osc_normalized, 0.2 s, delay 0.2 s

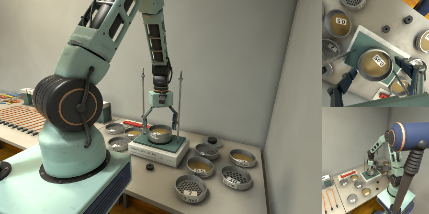R 457 -55 115, 0 0 -100, -63 78 0, 126. Base. Camera -240 -299 465, 90 31 -31, 33 -94 2

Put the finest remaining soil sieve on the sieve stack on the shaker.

[0.078, -0.027, 0.067, 0.000, 0.000, 0.000, -0.83, 0.000, 0.000, 0.000]
